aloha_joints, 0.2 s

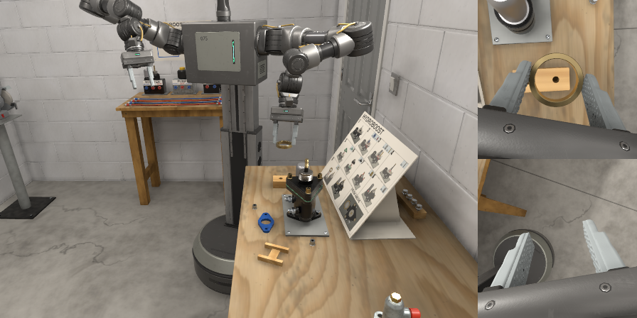R joints 125 34 -110 121 -55 9 -49, 508 -136 384, 28 33 -90, 77 -64 0, 56. L joints 103 66 -118 133 -65 -28 -27, 444 393 190, 39 2 -92, 4 -100 -1, 57. Torso joints 891. Base. Camera 1542 676 630, -84 -35 -41, -37 93 -3
[1.794, 1.157, -2.052, 2.315, -1.133, -0.489, -0.467, 0.52, 2.180, 0.596, -1.912, 2.111, -0.966, 0.156, -0.856, 0.51, 0.891, 0.000, 0.000, 0.000]

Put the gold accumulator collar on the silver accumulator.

[1.816, 1.113, -2.060, 2.197, -1.168, -0.447, -0.356, 0.43, 2.175, 0.596, -1.914, 2.112, -0.964, 0.150, -0.857, 0.51, 0.893, 0.000, 0.000, 0.000]
